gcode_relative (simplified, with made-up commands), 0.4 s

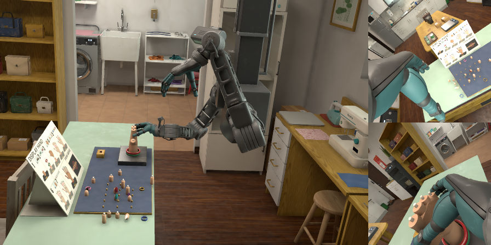R 522 -159 170, 95 3 -31, 4 -100 0, 96, tips 15 -16 121, 21 105 124, 3 106 125, -13 103 121. L 338 408 561, 0 0 -100, -100 0 0, 96, tips 15 12 123, 21 -106 124, 4 -106 125, -13 -107 122. Base. Camera 455 1817 980, -9 -93 -35, -99 7 7

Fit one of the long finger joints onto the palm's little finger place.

T1 G91 G1 X-5.8 Y0.3 Z1.7
T1 M100 (thumb) 0.2 3.3 3.0
T1 M100 (index) 0.3 -2.0 0.9
T1 M100 (middle) 0.0 -0.3 1.1
T1 M100 (ring) 0.0 -1.2 0.0
